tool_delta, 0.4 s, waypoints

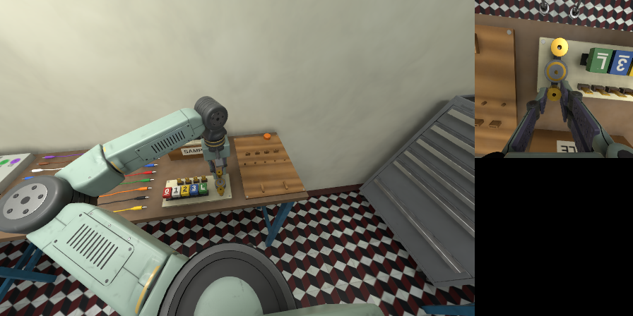R -69 468 370, 0 100 0, -97 0 -24, 23. Base. Head -7 47. Camera 516, 0 73 68, 100 0 0

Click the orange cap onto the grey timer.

R500501500499500500517 B500500500 E500499
